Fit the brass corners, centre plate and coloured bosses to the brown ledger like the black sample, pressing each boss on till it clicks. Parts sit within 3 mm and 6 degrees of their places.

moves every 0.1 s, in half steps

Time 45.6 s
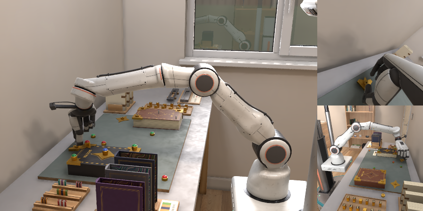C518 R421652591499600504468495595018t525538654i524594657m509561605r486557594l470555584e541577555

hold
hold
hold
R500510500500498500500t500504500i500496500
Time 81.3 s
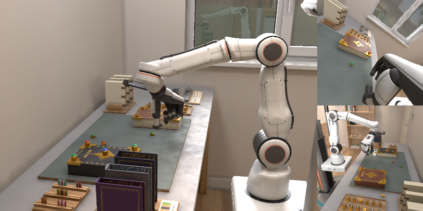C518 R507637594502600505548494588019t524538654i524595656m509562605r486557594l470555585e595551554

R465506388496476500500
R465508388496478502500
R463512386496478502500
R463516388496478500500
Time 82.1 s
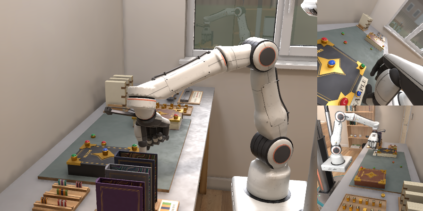C518 R491646547501600506518494598019t524538654i524595656m509562605r486557594l470555585e583554545

R483544446496488502500
R490540474496492502500
R498526492
R500514500
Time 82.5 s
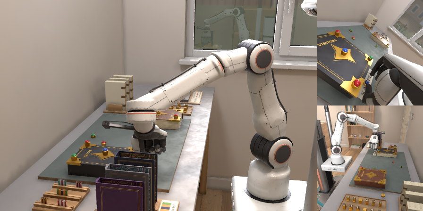C518 R489653541501600505514495599019t524538654i524595656m509562605r486557594l470555585e579555542

hold
hold
R502498502500500500500
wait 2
R500510502t500502500i500499500
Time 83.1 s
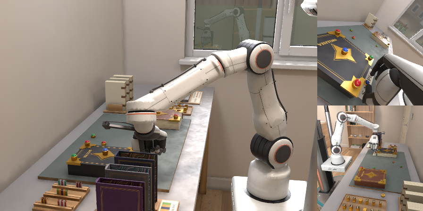C518 R489654541500600504513495599019t524538654i524595656m509562605r486557594l470555585e579555542

R500520502t501505500i501495500
R502520502
R502514502i500495500
R502508502i500495500
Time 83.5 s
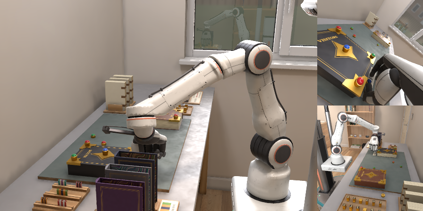C518 R489658541501600504514495599012t525543654i525590656m509562605r486557594l470555585e578556542

R500504500t500501500i500495500
Rt500502500i501495500
Rt500503500i501495500
Rt500504500i501495500
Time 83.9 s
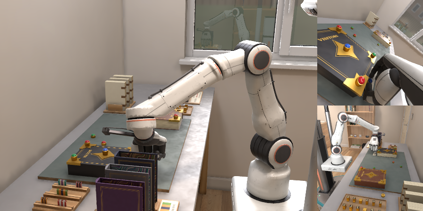C518 R489659541501600504513495599007t525545654i526584657m509562605r486557594l470555585e577556542

Rt500504500i500495500
Rt500501500i500498499
R502500502t500502499i500497498m500500498r500500498l500501498
Rt500504498i501495497m500500496r500500496l501501497
Ri501495498m500500496
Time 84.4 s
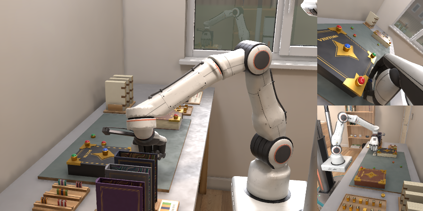C518 R489658541500600504513496599004t524546654i526582656m509562603r486557592l470556583e577556542

Rm500500497r500501497l501500498
Rm500500498
R502498502l500500499
hold
R502496502
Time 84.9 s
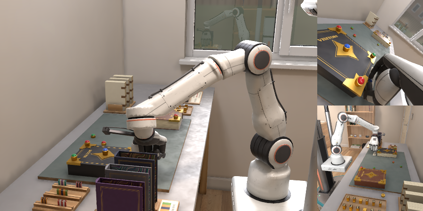C518 R489658541500600504513496599004t524547654i526582657m509562600r486558589l470556581e577556542

hold
hold
Rt501505498m500500499r500500499l501500499
Rt501506498i501495498m500500497r500500497l500501498
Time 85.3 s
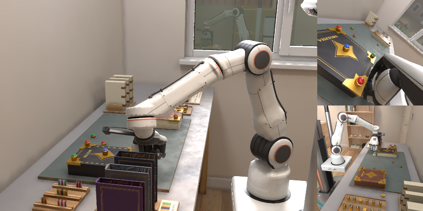C518 R489658541501600504513496599004t524547654i526581657m509562600r486558589l470556580e578556542

Ri501494498m500500496r500501496l501501497
R500496502t501507498i501493497m500500496r500501496l501501497
R502492502m500500496r500501496l501501497
R502486502t501508497i501492496m500500496r500501496l500501497
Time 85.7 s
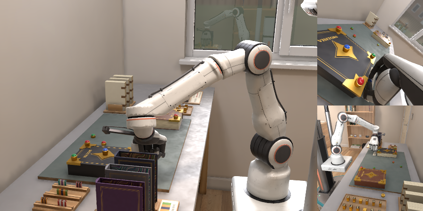C518 R489657541501600504513496599003t525547655i526581657m509562595r486559584l470558576e578556542

R502472502500498500500m500500496r499501496l500501497
R502460506500494500500
R504450518500490500500t500508497m500501497r499502498l500501498
R506446534500488500500t500509496m500502498r500502498
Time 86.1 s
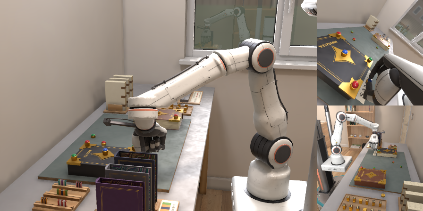C518 R489650543500600504509495599004t525547655i526581657m509563590r485560581l469559573e582554544

R507448556500486500500
R509456578500482500500t501510495i502490495
R511468598500478502500t501512495i502489494
R513478614502476502500t501513494i502488493
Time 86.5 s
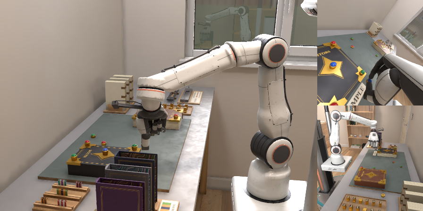C518 R491640559500600504495496600004t525547655i526581657m509564589r486561579l469559572e594551550

R515488620502474502500t502514494i503487493
R515494622502472502500t502515494i503486493
R515496624504470502500t502515493
R515498626504470502500t501516493i502485492
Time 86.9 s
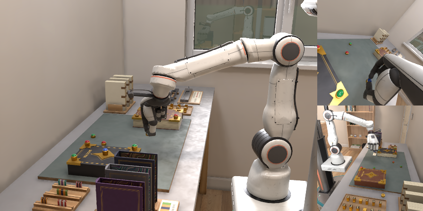C518 R494639585499600503473497596004t525547655i526581658m509564589r486561579l469559572e608551553

R515498624504472502500t501516492
R515498626504470502500
R513498626504470504500
R513498624504472504500
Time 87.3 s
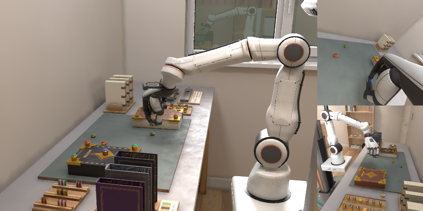C518 R497639612499600502452498588004t525547655i525581658m509564589r486561579l469559572e613551550

R515498622504472502500
R513498618504474502500
R513498610504476504500
R513500608504478504500
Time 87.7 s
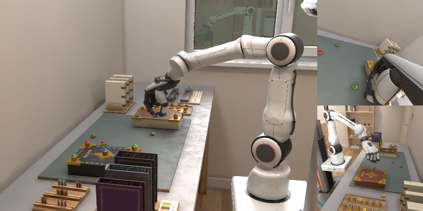C518 R500639637498600502435497576004t525547655i525581658m509564589r486561579l469559572e605551552

R513500610504480502500
R511502612502480502500
R511502604502482502500
R509502584502486502500
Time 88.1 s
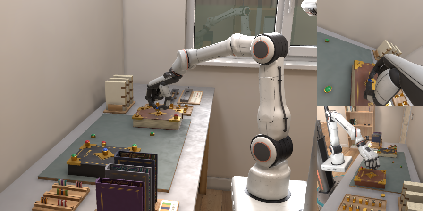C518 R502639660497600501424497564004t525547655i525581658m509564589r486561579l469559572e596552564

R506504552502490502500
R504510522
R500510504
Rt501515493i503486492
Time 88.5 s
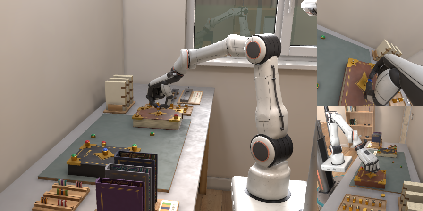C518 R503641668497600502421496561004t525547655i525581658m509564589r486561579l469559572e593553569

R500500498502502500500t501510495i502490494m500500499l500500499
Rt501508496i502492496
hold
Rl501500500
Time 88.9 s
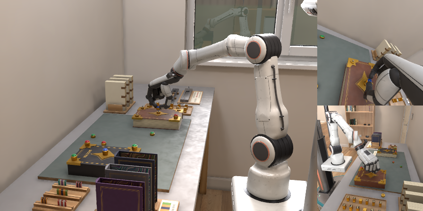C518 R503641668497600503421496561004t525547655i526581657m509564588r486561579l468559572e593553569

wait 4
R502498498
R504500498
hold
R502502498
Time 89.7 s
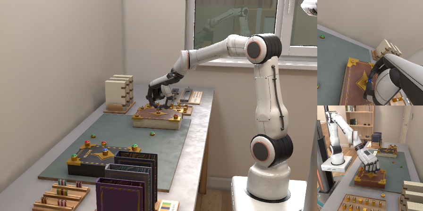C518 R503641667497600502421496561004t525547655i526581658m509564588r486561579l469559572e593553569

R500504498
R500504500
R500506500
R502506500
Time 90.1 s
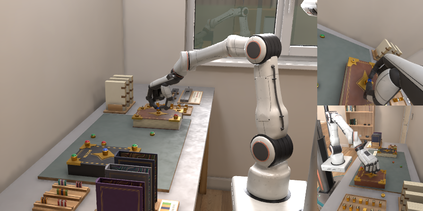C518 R503643667497600502421496561004t525547655i526581658m509564588r486561579l469559572e593553569

R502504498
hold
hold
Rt500509496m500500501l500500501
R500502500t501512494i502488493
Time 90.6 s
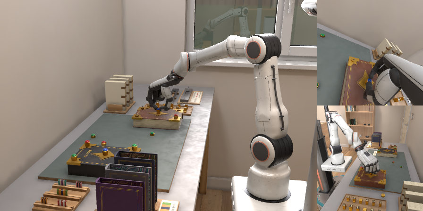C518 R503643667497600503421496561004t525547655i526581658m509564588r486561579l469559572e593553569

R500508500t501513494i502487493
R502510498t501514494l501500500
R502516498t501517493i502484492
R502520498t502519492i503481490
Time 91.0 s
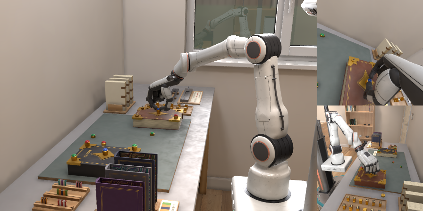C518 R503644667496600503421495561004t525547654i526582657m509564589r486561579l469559572e593553569

R502524500t502522490i504479488
R502528500t503524489i505477486
R502532500t503526487i505475484
R500536500t503527486i505473483
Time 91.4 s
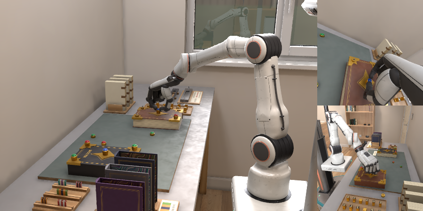C518 R503644667496600503421495561004t525547654i526582657m509564589r486561579l469559572e593553569

R502542500t503528487
R500500500500500500500i505474484
R500500500498500498500
hold
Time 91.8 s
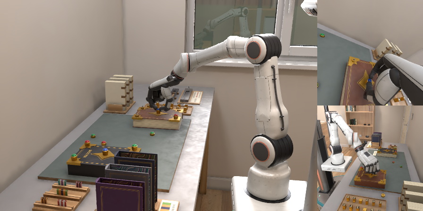C518 R503644667496600503421495562004t525547655i526581658m509564589r486561579l469559572e593553569

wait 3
R502502500t502517492i503483490
Rt500503499i500497499
R502500500t500499500i500501500
Rt500498500i500502500
Rt500497500i500503500
Rt500496500i500503500
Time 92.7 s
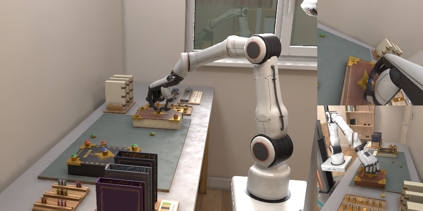C518 R503644667497600503421496561007t524546655i525583658m509564589r486561579l469559572e593553569

Rt500496500i499508500m500499505r500498503l501498503
Rt500498500i499506499m500499508r500496505l500498505
Rt500501500i499503499m500499508r500497509l501497508
Ri500500499m500500508r500499506l501498507
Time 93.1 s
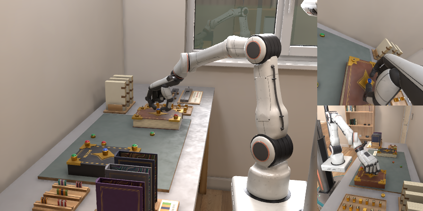C518 R503644667497600503421496561012t524543655i525590657m509563597r486558585l469557577e593553569

Rm500499507r500500504l501500504
Rm500500503r500500503l501500502
Rm500500503r500500503l501500503
Rm500500503r500500503
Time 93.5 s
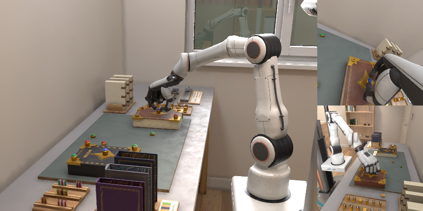C518 R503644667497600503421496561010t525544655i525590657m509562602r486558590l470556582e593553569

R500492498t499495500i499505500r500500503
R500480498l500500501
R488470490500496500500
R466468474500488500500t500498500
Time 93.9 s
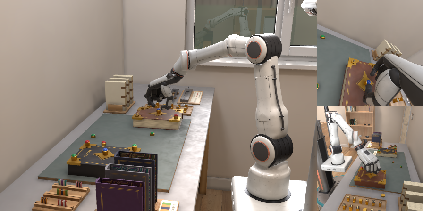C518 R502641667496600503421496561017t524539655i524594657m509562605r486558593l470556584e593553568

R438474457500480500500
R417486445500474500500
R405494437500470500500
R401498433500468502500
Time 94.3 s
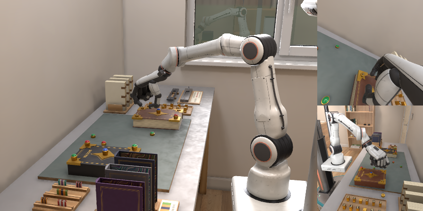C518 R485637656497600502411496545018t524538655i524595657m509562605r486558593l469556584e589554570

R401500433498466502500
R401504435498464502500
R399506435498462502500
R401510435498464504500
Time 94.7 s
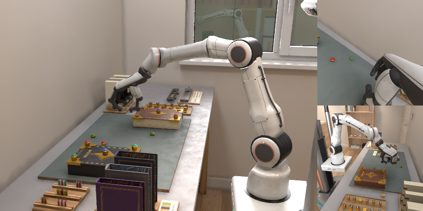C518 R463638641497600501402497519018t524538655i524595657m509562605r486558593l469556584e577558575

R403514435500466504500
R403518435500466504500
R409528439498468504500
R417540445498470504500
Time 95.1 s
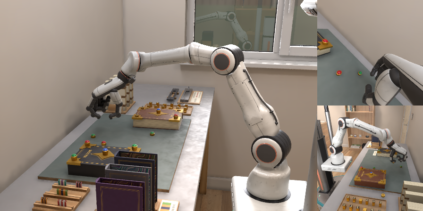C518 R442642628497600500400497493018t524538655i524595657m509562605r486558593l469556584e563566580

R434548457498476502500
R460548474498482502500
R482538490500490504500
R496524496
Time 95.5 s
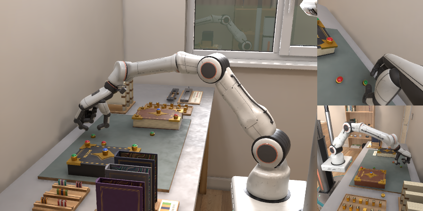C518 R431652621497600499402497479018t524538655i524595657m509562605r486558593l469556584e553573583

R502510498
R502502500498500502500
hold
hold
